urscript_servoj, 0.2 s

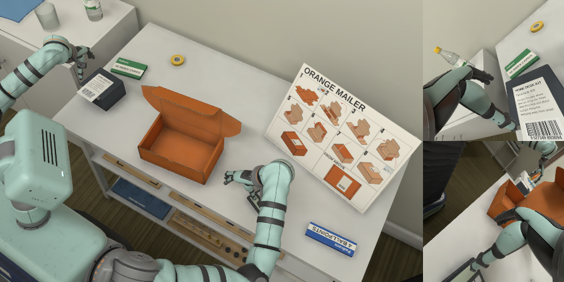R joints 44 51 -15 87 128 -111 -28, 512 -269 832, 0 2 -100, 0 100 2, 81, tips 13 -10 103, 17 89 104, 3 89 105. L joints 44 61 -12 91 71 -96 67, 605 425 894, 2 1 -100, -94 -34 -2, 81, tips 13 11 103, 18 -89 104, 3 -89 106. Torso joints 178. Base. Camera -28 -509 1989, 46 30 -84, 54 -84 0
servoj([0.7664, 0.8973, -0.2557, 1.5253, 2.2306, -1.9351, -0.4912]) # right
rq_move(0) # right
set_thumb([0.013, -0.010, 0.103]) # right
set_index([0.017, 0.089, 0.104]) # right
set_middle([0.003, 0.089, 0.105]) # right
servoj([0.7731, 1.0626, -0.2043, 1.5931, 1.2411, -1.6779, 1.1752]) # left
rq_move(0) # left
set_thumb([0.013, 0.011, 0.103]) # left
set_index([0.018, -0.089, 0.104]) # left
set_middle([0.003, -0.089, 0.106]) # left
set_torso([0.178])
set_base([0.000, 0.000, 0.0000])

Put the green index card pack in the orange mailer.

servoj([0.7601, 0.9043, -0.2515, 1.5397, 2.2339, -1.9329, -0.4869]) # right
set_thumb([0.013, -0.010, 0.104]) # right
set_middle([0.003, 0.090, 0.105]) # right
servoj([0.7680, 1.0697, -0.1993, 1.6059, 1.2470, -1.6835, 1.1825]) # left
set_thumb([0.013, 0.011, 0.104]) # left
set_middle([0.003, -0.089, 0.105]) # left
set_base([0.045, 0.011, -0.0217])
